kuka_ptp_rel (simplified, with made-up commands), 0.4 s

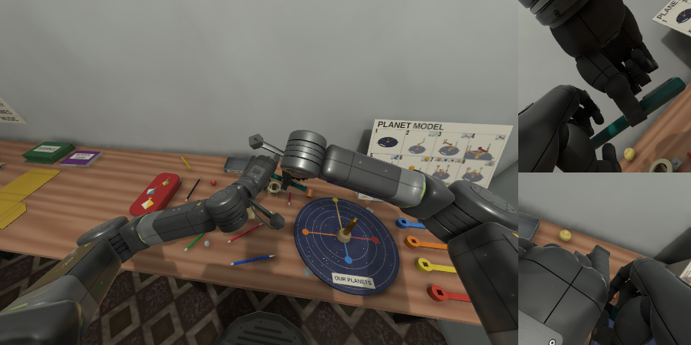R joints 85 20 -73 110 46 -103 97, 496 -10 163, 1 16 -99, 96 -29 -3, 4, tips 18 33 107, 18 59 108, 6 44 66, -10 42 59, -22 41 54. L joints 54 34 -62 128 -6 -69 55, 520 39 170, 65 -13 -75, -68 33 -65, 17, tips 17 -24 106, 17 -67 108, 6 -44 70, -10 -40 62, -22 -40 56. Torso joints 214. Head 9 38. Camera 139 14 553, 70 12 -70, 15 -99 -2

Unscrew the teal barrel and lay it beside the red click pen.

R: PTP_REL {A1 -0.11, A2 0.00, A3 -0.06, A4 -0.04, A5 -0.09, A6 0.07, A7 0.00}
R: GRIP(0.0)
R: SET_thumb({thumb_x 0.2, thumb_y 2.9, thumb_z -1.9})
R: SET_index({index_x 0.0, index_y -2.1, index_z -2.1})
L: PTP_REL {A1 1.90, A2 2.71, A3 0.71, A4 3.99, A5 3.18, A6 -2.36, A7 0.12}
L: GRIP(18.1)
L: SET_middle({middle_x 0.0, middle_y 1.0, middle_z 1.5})
L: SET_ring({ring_x 0.1, ring_y 0.4, ring_z 2.1})
L: SET_little({little_x -0.4, little_y -0.1, little_z 1.0})
